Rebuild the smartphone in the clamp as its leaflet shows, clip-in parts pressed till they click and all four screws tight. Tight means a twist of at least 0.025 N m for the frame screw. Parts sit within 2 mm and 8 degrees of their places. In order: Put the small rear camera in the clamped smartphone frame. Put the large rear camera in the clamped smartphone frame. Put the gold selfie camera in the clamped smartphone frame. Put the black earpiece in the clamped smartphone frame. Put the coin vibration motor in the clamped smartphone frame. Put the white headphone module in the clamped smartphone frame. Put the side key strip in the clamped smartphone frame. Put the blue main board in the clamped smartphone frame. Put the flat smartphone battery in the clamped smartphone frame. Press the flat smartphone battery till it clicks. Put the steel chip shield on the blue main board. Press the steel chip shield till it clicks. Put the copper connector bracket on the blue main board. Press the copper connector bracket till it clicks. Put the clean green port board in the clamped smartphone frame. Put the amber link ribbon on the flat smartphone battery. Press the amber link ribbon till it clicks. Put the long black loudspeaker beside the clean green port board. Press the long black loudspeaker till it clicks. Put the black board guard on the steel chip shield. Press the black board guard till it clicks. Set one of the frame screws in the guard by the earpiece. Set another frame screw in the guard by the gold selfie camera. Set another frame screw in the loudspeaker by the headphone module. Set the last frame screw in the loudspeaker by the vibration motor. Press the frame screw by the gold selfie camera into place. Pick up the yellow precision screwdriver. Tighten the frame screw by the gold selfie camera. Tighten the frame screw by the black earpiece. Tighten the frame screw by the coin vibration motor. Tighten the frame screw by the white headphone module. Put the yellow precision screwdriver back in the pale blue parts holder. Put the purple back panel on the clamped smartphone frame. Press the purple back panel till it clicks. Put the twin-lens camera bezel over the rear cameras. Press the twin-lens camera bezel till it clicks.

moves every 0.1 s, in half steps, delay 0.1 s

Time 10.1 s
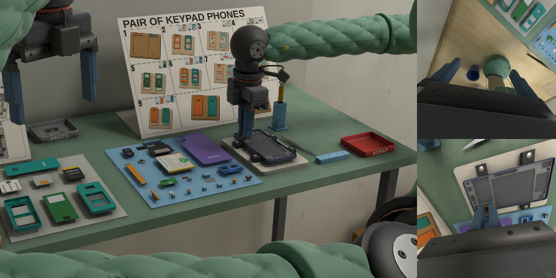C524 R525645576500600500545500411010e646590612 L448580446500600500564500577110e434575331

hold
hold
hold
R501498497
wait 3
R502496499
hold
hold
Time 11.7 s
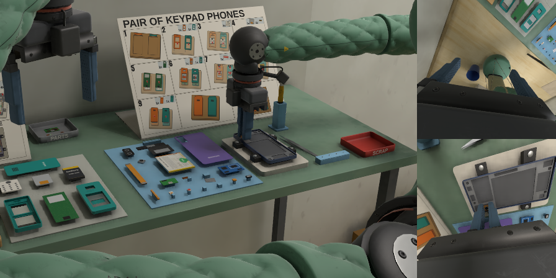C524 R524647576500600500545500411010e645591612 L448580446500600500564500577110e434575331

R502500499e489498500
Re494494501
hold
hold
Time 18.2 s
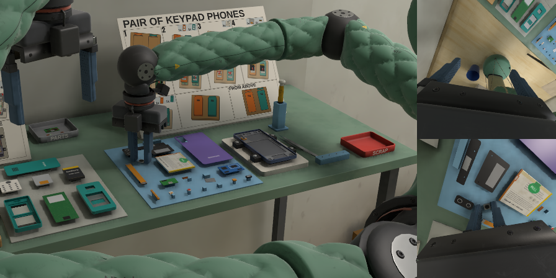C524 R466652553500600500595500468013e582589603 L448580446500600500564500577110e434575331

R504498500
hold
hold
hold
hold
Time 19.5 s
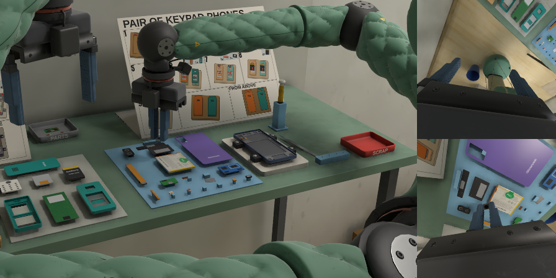C524 R483639561500600500585500448013e598584607 L449580446500600500564500577110e434575331

R592498544499540498500
R592498544500540500500
R589496543500538500500
R593498546499540498500
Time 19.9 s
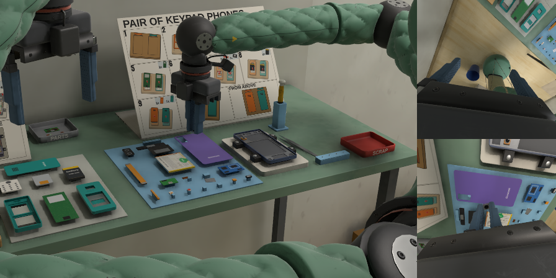C524 R500639569500600500569500427013e620585611 L448580446500600500564500577110e434575331

R592502544499538498500e591510507
R584504541500534500500
R568508533500526500500
R547514523500514500500
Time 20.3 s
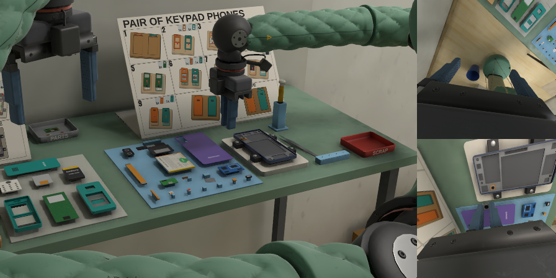C524 R518640578500600499548500412013e640587612 L449580446500600500564500577110e434575331

R528516514500506500500
R516514506
R507510501501502497500
R504506500
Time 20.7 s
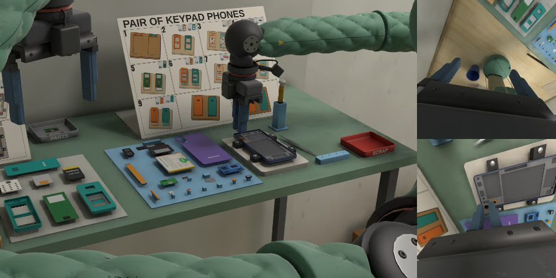C524 R522644580500600500545499411013e644590612 L448580446500600500564500577110e434575331

R502502499500500500500
hold
hold
hold
hold
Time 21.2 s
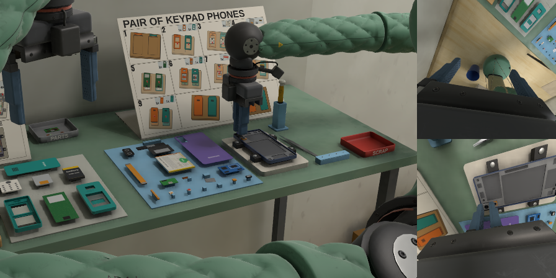C524 R522645580500600500545499411013e644590612 L448580446500600500564500577110e434575331

hold
R501498497
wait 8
R500500500
R500504500
R502504499
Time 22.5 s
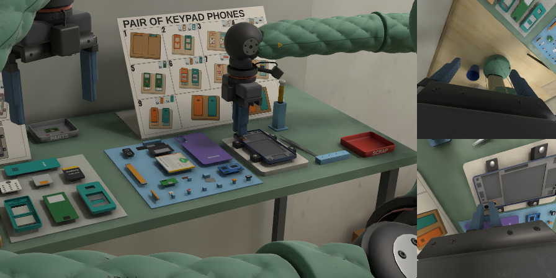C524 R521645580500600499545499411013e644590612 L448580446500600500564500577110e434575331

R502502499500500500504
R502500499
hold
hold
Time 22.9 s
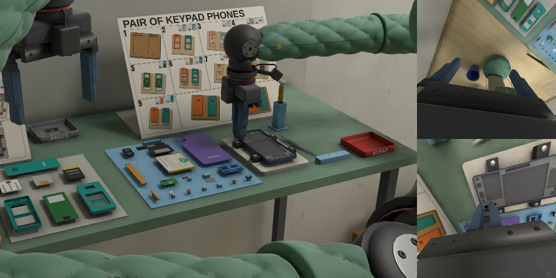C524 R521646580501600499545499411017e644590612 L448580446500600500564500577110e434575331

hold
hold
R505496498
R508494499499500503483
R506494499
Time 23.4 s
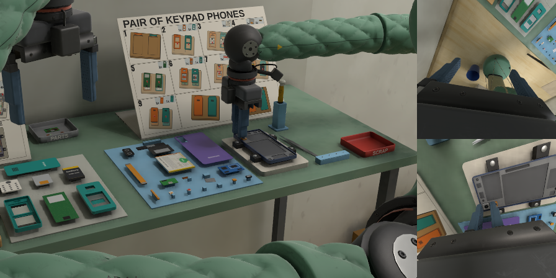C524 R522646580500600499545499411017e645591612 L448580446500600500564500577110e434575331

R504496498500500500500
hold
hold
R502502499
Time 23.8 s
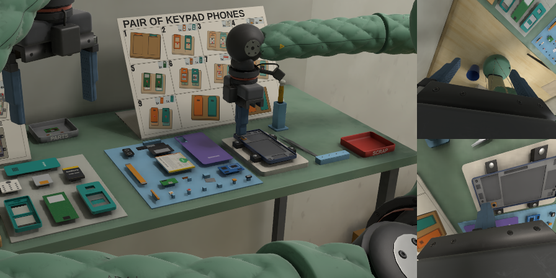C524 R522646580500600499545499411000e645590612 L448580446500600500564500577110e434575331

R502504499
hold
hold
hold
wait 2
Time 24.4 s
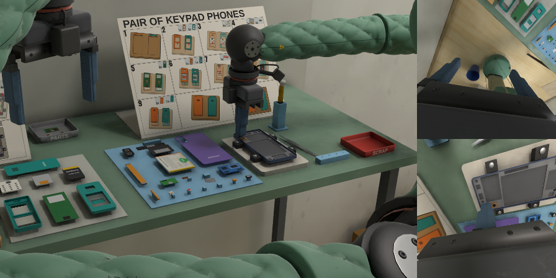C524 R522646580500600499545499411000e645591612 L448580446500600500564500577110e434575331

R501500497
hold
hold
R501500497
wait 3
R502500499
R504500500
hold
hold
R500500500
